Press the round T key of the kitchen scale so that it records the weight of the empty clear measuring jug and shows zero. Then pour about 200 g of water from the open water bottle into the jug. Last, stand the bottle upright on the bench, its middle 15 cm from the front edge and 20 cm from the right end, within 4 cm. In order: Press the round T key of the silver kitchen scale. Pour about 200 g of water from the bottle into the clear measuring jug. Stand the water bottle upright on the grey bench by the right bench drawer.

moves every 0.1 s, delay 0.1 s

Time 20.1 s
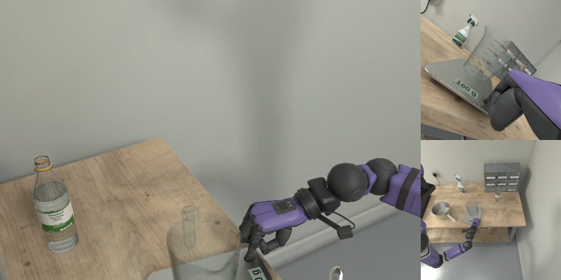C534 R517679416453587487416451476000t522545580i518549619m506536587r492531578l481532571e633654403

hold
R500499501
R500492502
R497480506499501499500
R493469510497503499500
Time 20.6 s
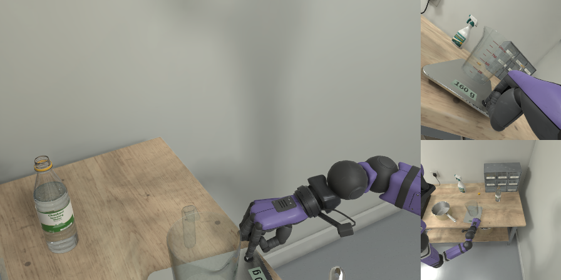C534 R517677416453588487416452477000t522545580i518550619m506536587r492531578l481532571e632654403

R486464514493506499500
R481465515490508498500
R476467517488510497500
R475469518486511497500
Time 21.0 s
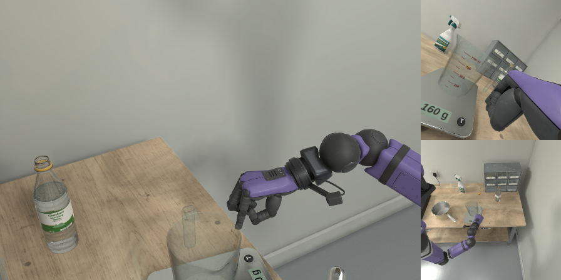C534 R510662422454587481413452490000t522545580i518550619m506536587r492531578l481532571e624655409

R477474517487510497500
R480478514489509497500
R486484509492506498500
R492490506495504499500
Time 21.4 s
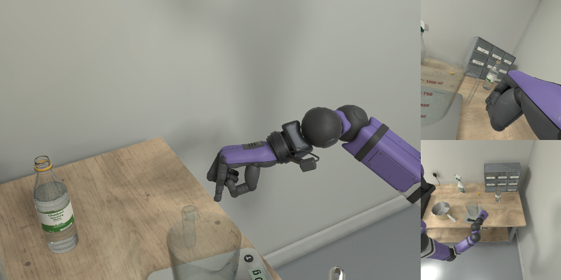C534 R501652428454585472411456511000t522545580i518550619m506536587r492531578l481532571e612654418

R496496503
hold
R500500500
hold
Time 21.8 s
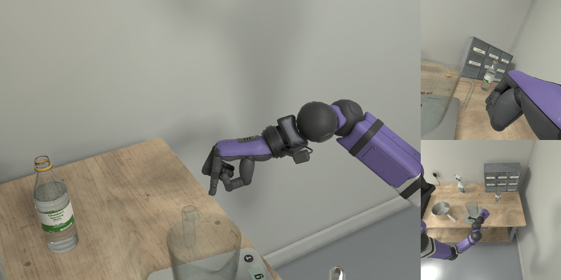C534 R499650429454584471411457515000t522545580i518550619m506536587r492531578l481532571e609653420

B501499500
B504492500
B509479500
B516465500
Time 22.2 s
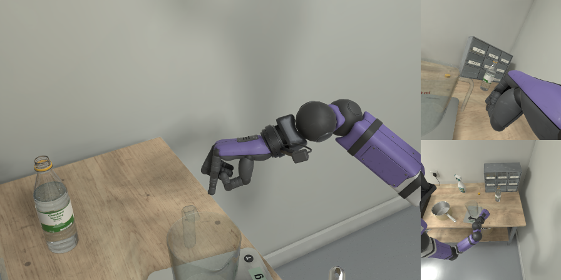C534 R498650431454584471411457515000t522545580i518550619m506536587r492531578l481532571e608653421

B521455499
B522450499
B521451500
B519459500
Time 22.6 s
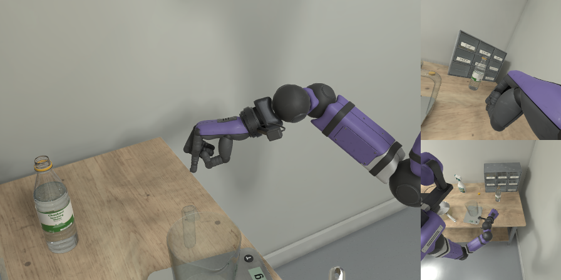C534 R488650450454584471411457515000t522545580i518550619m506536587r492531578l481532571e599653438

B513472500
B506487500
hold
hold
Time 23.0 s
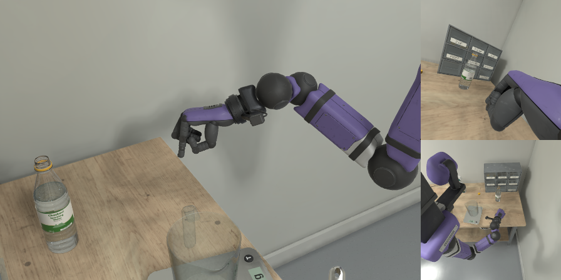C534 R482650460454584471411457515000t522545580i518550619m506536587r492531578l481532571e592653451

hold
hold
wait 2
Ri500501500
Rt499500508i499512503m500504507r499500503l500500501
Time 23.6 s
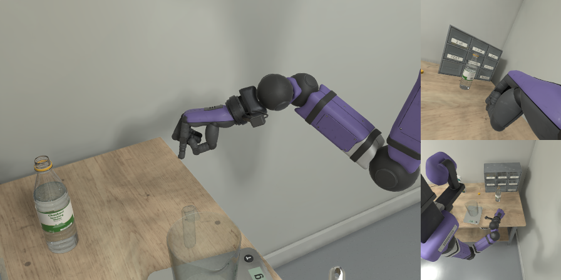C534 R483650459454584471411457515000t522545580i518550619m506536587r492531578l481532571e592653450

Rt497485531i500528504m499516523r498508521l498503510
Rt495464540i501539502m498545535r496534540l495517527
Rt495453531i503536498m498555528r497563538l492548532
Rt496457513i504526496m499545513r498563520l492560519
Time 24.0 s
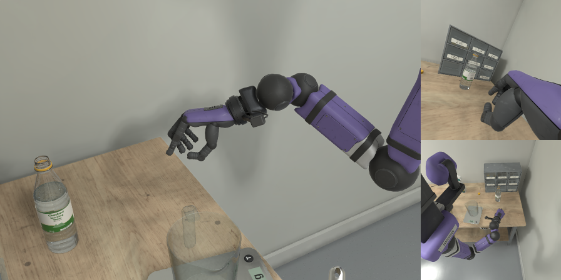C534 R483650459454584471411457515034t518524616i518583623m504564617r489550610l477541590e592653450

Rt498475502i503515496m500526501l496548502
Rm500515499r500518496l500524494
Rl501511495
hold
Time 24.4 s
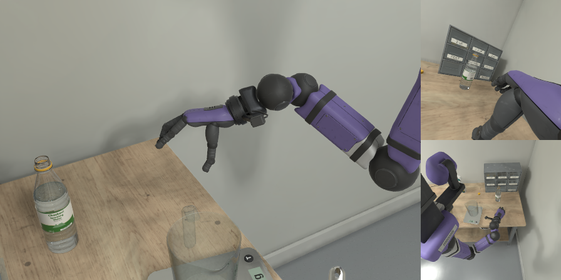C534 R483650459454584471411457515093t515491622i521603619m504602623r487604620l472597601e592653450

R498500499499500500500
R494500498498501499500
R487501496495502499500
R478501494491503498500
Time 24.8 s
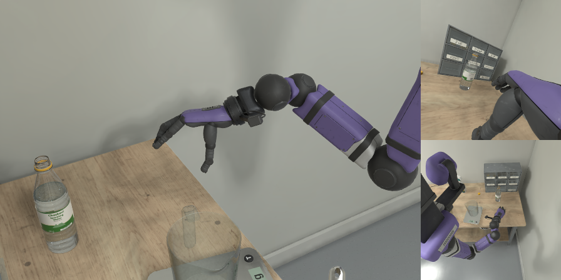C534 R481650459455584470411458516093t515490622i521603619m504605623r487605619l472601599e592653450

R470502491488504497500
R462501489486506497500
R458502487484506497500
R457503487483506496500
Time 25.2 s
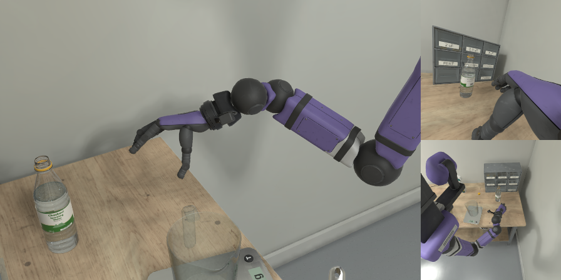C534 R467651454456579457411466530093t515490622i521603619m504605623r487605619l472601599e584651452

R457502488483507496500
R457502487483507496500
R457503487483507497500
R457503487484507497500
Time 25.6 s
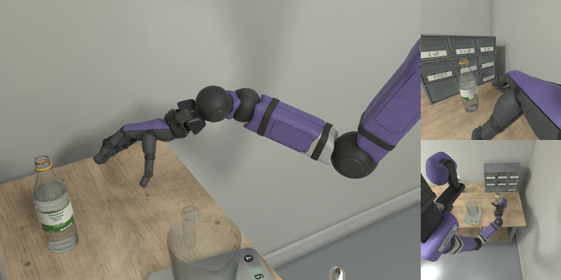C534 R448651448456568442413481544093t515490622i521603619m504605623r487605619l472601599e572647454

R460503487484506497500
R463502489486505497500
R470502492488505497500
R480501494492504498500
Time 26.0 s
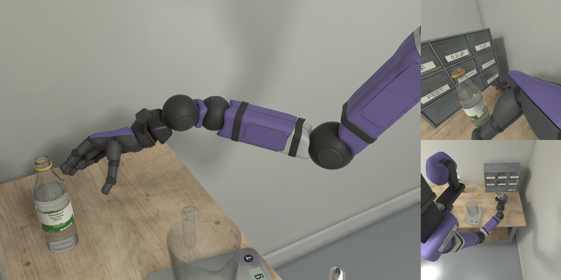C534 R432652443453557432416495554093t515490622i521603619m504605623r487605619l472601599e560641454

R489501496496502499500
hold
hold
hold
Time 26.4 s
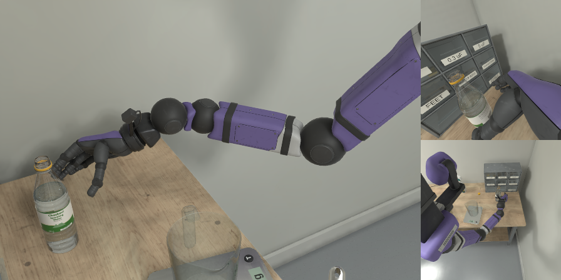C534 R427652442452553430417500556093t515490622i521603619m504605623r487605619l472601599e555639453

hold
R497502497
R495505493
R491509488
R489513484
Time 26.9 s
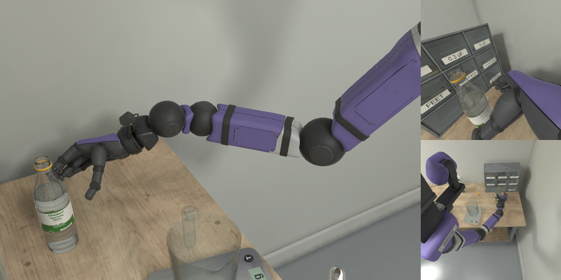C534 R426654440452553430417500556093t515490622i521603619m504605623r487605619l472601599e554638453

R487514481
R486515480
R486515481
R487514481t500505500i500496501m500495500r500496500l500497502
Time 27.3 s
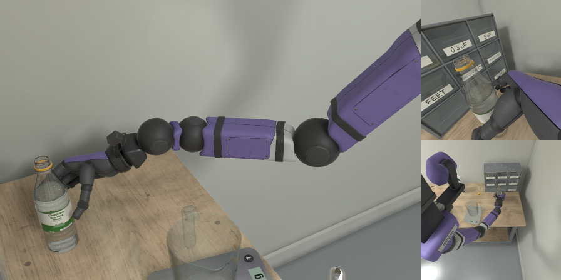C534 R420660432453553430417500556093t515490622i521603619m504605623r487605619l472601599e551636449

R491510486r500495500
R494507491t500505500m500495500r500495500
R497504496t500502500
hold
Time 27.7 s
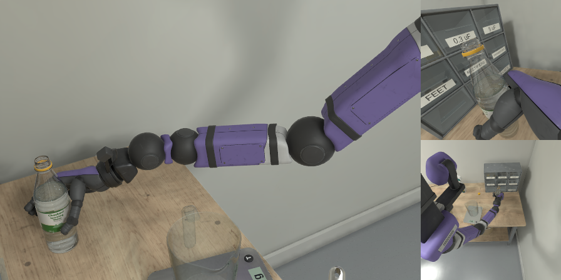C534 R417664427452553430417500556089t515496622i521599620m504600623r487600620l472598600e547634446

Ri500499501
Rt500504500i500485503m500495500r500496500l500497501
Rt500505500i500504499l500496502
Rt500505500m500495500r500496500l500498501
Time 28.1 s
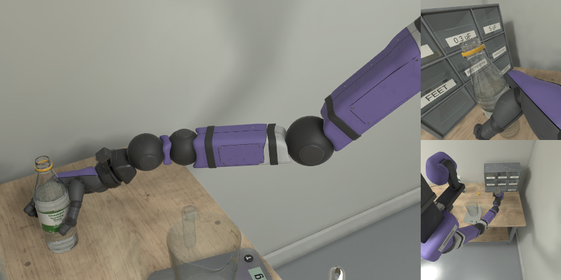C534 R416664427452553430417500556081t515498622i521593622m504597623r488597620l472596601e547633446

Rt500505500m500495500r500496500
Rt500504500m500495500r500496500l500498501
Rt500504500m500495500r500496500l500496502
Rt500503500m500495500r500496500
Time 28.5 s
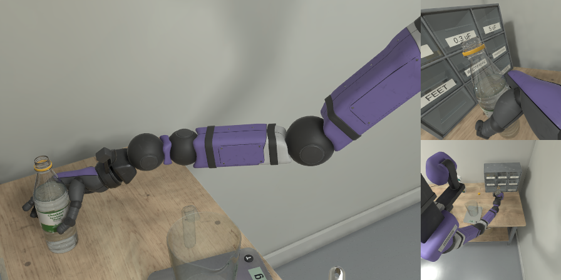C534 R416664427452553430417500556078t515504622i521603619m504591623r488592620l472594602e547633446

Rt500503500m500495500r500496500l500496502
Rm500495500r500496500l500496501
Rt500502500m500495500r500496500l500496501
Rt500502500m500495500r500496500
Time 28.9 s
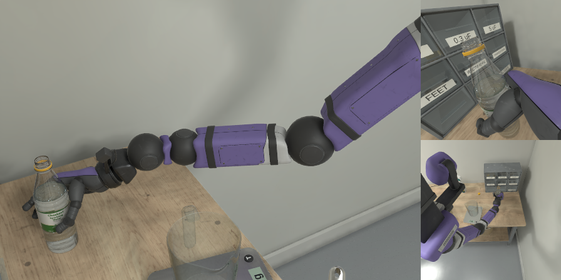C534 R416664427452553430417500556072t515507622i521603619m504585623r488587620l472589604e547633446

Rm500495500r500495500l500501500
Rt500497500m500495500r500495500
Rm500495500r500501500
Rt500502500i500498501m500499500r500504500
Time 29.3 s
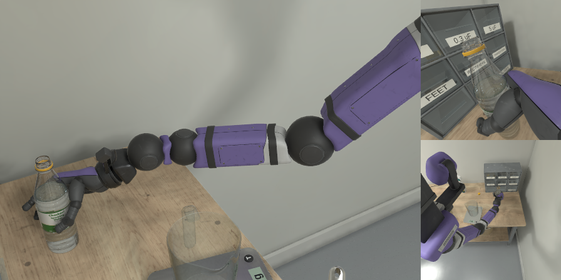C534 R416664427452553430417500556069t515507622i521603619m504579623r488583620l472589604e547633446

Rt500514499i500493502m500498499l500499500
Rt501525497i500488503m500495499
Rt502528495i499486503m500493498r500497500
Rt501520496m500492498
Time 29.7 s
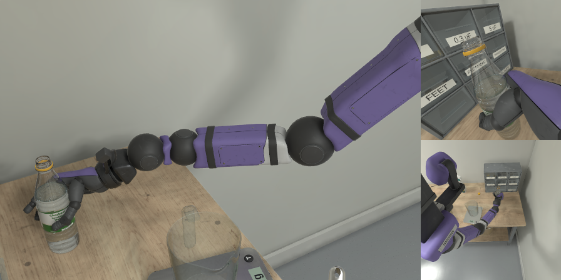C534 R416664427452553430417500556052t516519621i521595621m504578623r488587620l472588604e547633446

Rt501522494i500488502m500484497r500496500l501494502
Rr500496500
Rt501522493r500496500
Ri500493501r500496500
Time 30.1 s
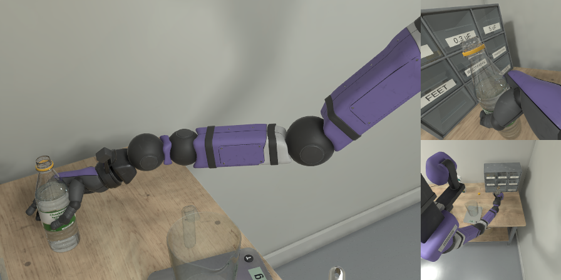C534 R416664427452553430417500556045t516522621i521589623m504575623r488582620l473583606e547633446

Rr500496499
Rm501489497r500496499
R500498500
R500494500t501521494r500498500
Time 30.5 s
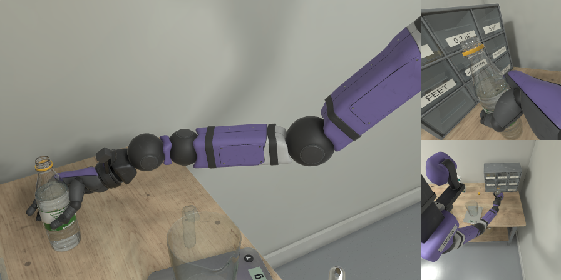C534 R416664427452553430417500556043t516523620i521589623m504573623r488579619l473582606e547633446

R501487500
R502478501500499500500
R504472501500497500500
R506471501500495500500
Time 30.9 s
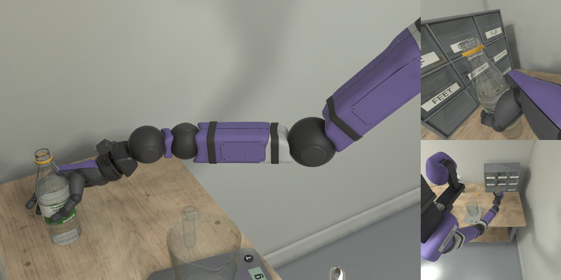C534 R417658427453553430417500555043t515523620i521589623m504573623r487579619l473582606e547634446

R507476501500494500500
R506484501500495500500
R503491501
hold
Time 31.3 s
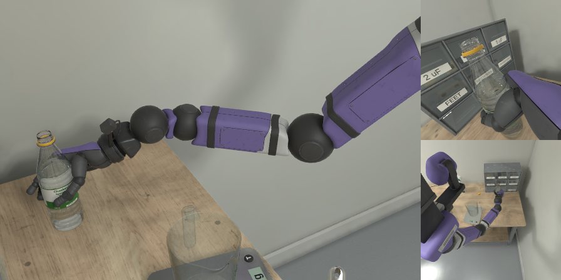C534 R420650427458553426413500549043t515523620i521589623m504573623r487579619l473582606e547634449

R500498500
hold
hold
hold
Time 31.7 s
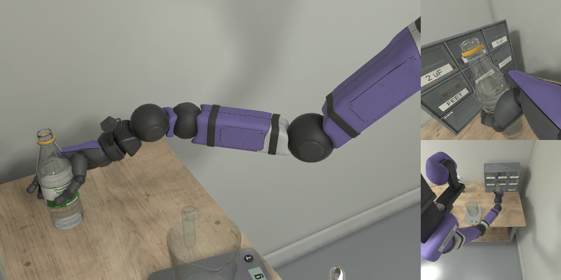C534 R421649427458553426413500549043t515523620i521589623m504573623r487579619l473582606e547634449

R501499500502499500500
R504499499503498501500
R509498498505497503500
R514499496508495505500
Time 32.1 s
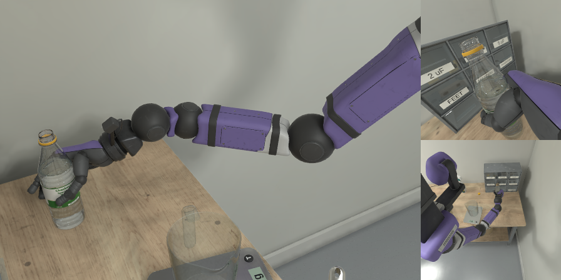C534 R422649426459554427412498547043t515523620i521589623m504573623r487579619l473582606e548634449

R518499495510493506500
R521499494511492507500
R522498494512491507500t503520495i500495501
R523499493513490508500
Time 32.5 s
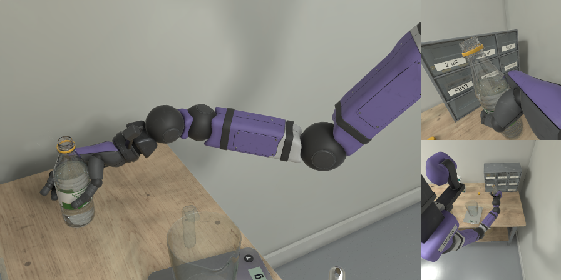C534 R430649424461561431409483537043t515523620i521589623m504573623r487579619l473582606e554639449

R523498493513491508500
R524499492513491508500
R523498492512491508500
R522498494512491507500t501520495r500499500
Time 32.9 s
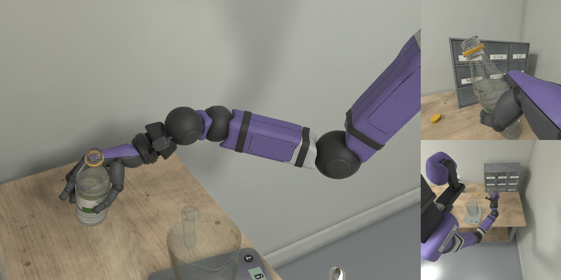C534 R440649421462569439408466520043t516522621i521589623m504573623r487579619l473582606e561643448

R523499494513491507500
R523499493513491508500
R524499492512490508500
R523498493512490508500
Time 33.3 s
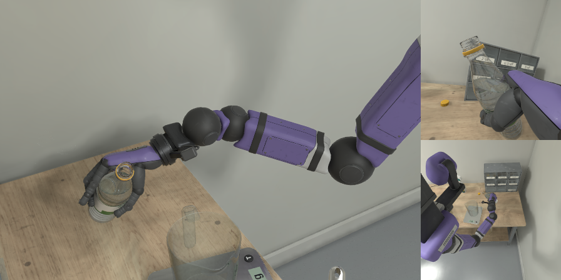C534 R450649418461575447411454500043t516522621i521589623m504573623r487579619l473582606e568647448

R523498494513491508500
R523499493512492507500
R520499493510493506500
R515499495509493505500
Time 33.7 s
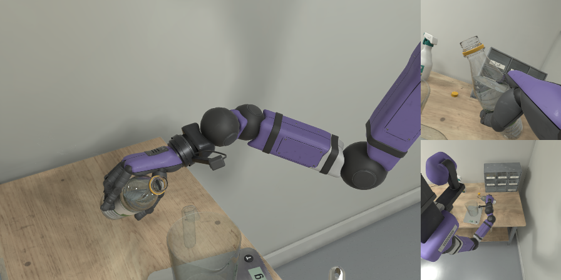C534 R460649416458580456418446480043t516522621i521589623m504573623r487579619l473582606e575649447

R510499497507495504500t500520495i500496501m500491498
R506499499504497502500
R503499499
hold
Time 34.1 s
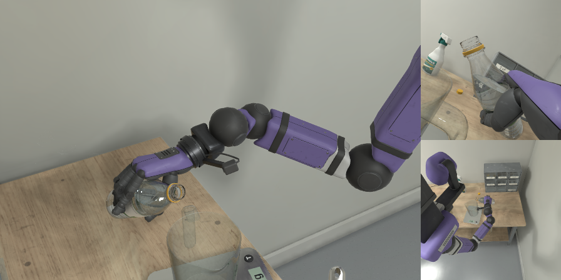C534 R464649414457581460422444471043t516522621i521589623m504573623r487579619l473582606e578650446

hold
R500499500
R500499500501500501500
R499498501502500503500
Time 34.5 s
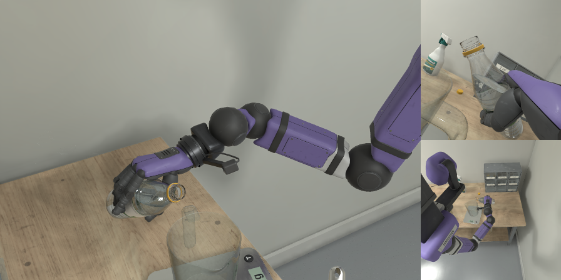C534 R464649414457581460422444471044t516522621i521589623m504573623r487579619l473582606e578650447

R498497502503499505500
R498495502506499507500
R499494501509500510500
R501494499510500512500
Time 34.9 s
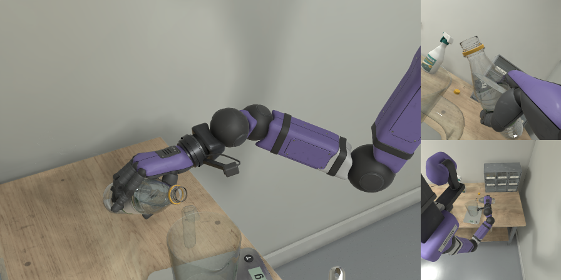C534 R463648415451580465427440466044t516522621i521589623m504573623r487579619l473582606e579651446

R502494499511500512500
R501491499511500511500
R500489500510500511500t502527492i500486501m500487497r500496500l500495501
R499490500508500510500
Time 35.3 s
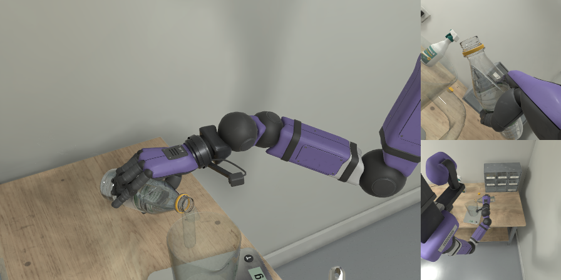C534 R463645415438575477438435457043t516522621i521589623m504573623r487579619l473582606e584652444

R500491500506500508500
R500493500505500506500i500489500r500496499
R500494500504500504500
R500495499503499503500
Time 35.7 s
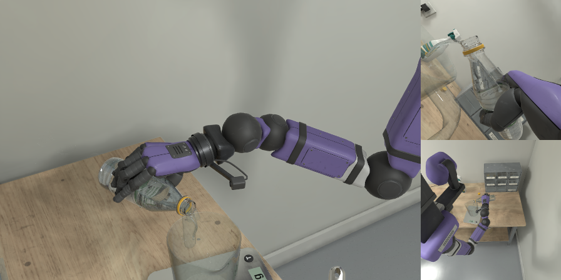C534 R463642416430569483445432451039t517522621i521581623m504571623r487577619l473578607e586653443

R500495499503499503500t501528491i500493500m500487496
R500496500503500503500
R501497500
R501497500501500501500
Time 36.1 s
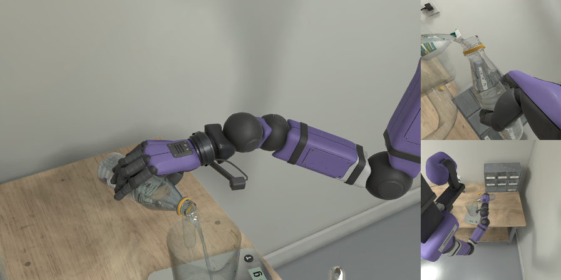C534 R463640416427567485448432448038t517522621i520580623m503571623r487577619l473578607e587653443

R500497500501500501500
R500497500502500502500
hold
R500498500501500501500
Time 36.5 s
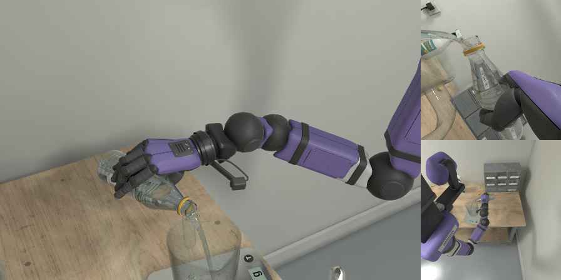C534 R463639416425565487450432447038t517522621i520580623m503571623r487577619l473578607e587653443

R500498500501500501500
R500498499501500501500
R500498499501500501500
R500498500501500501500
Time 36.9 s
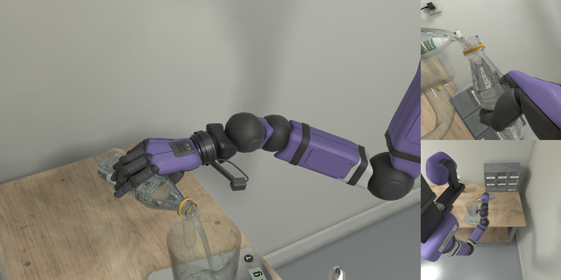C534 R463639415424564487451432446038t517522621i520580623m503571623r487577619l473578607e587653443

R500498500501500501500
hold
R500499500
hold
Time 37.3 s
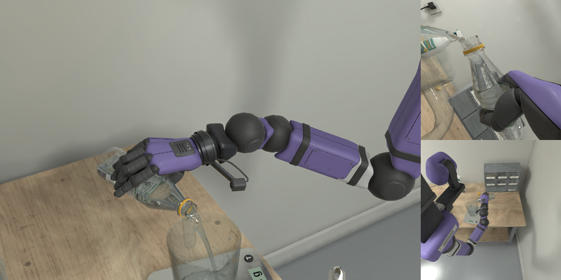C534 R463638415424563488452432445038t517522621i520580623m503571623r487577619l473578607e588653443

hold
hold
hold
hold
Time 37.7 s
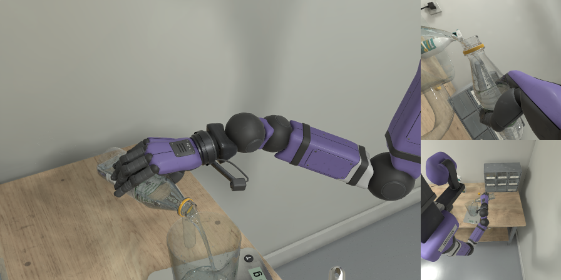C534 R463638416424563488452432445038t517522621i520580623m503571623r487577619l473578607e588653443

hold
hold
hold
hold
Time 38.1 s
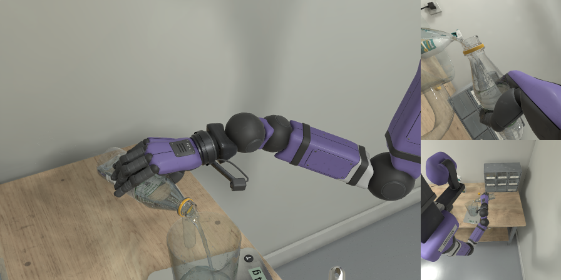C534 R463638416424563488452432445038t517522621i520580623m503571623r487577619l473578607e588653443

hold
hold
hold
hold
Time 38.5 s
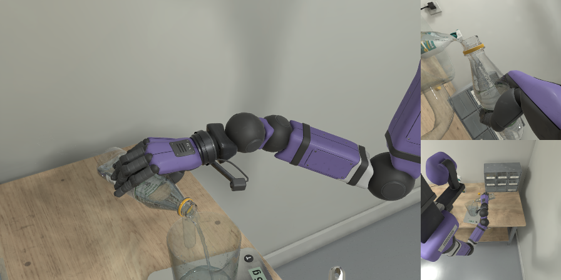C534 R463638416424563488452432445038t517522621i520580623m503571623r487577619l473578607e588653443

hold
hold
hold
hold
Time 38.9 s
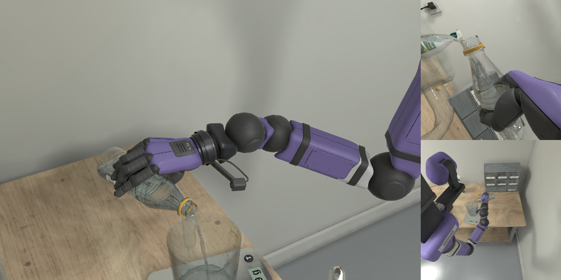C534 R463638416424563488452432445038t517522621i520580623m503571623r487577619l473578607e588653443

hold
hold
hold
hold
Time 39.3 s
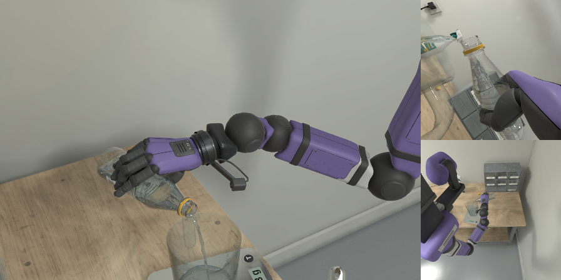C534 R463638416424563488452432445038t517522621i520580623m503571623r487577619l473578607e588653443

hold
hold
hold
hold
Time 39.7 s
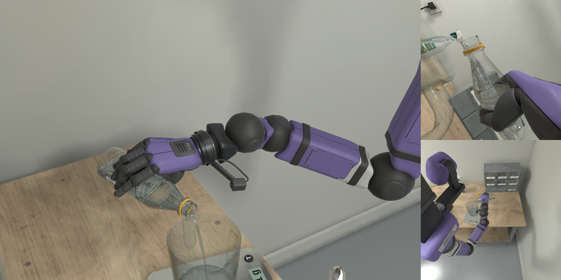C534 R463638416424563488452432445038t517522621i520580623m503571623r487577619l473578607e588653443

hold
hold
hold
hold
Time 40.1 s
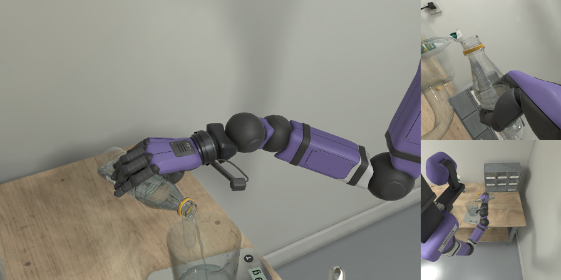C534 R463638416424563488452432445038t517522621i520580623m503571623r487577619l473578607e588653443

hold
hold
hold
hold
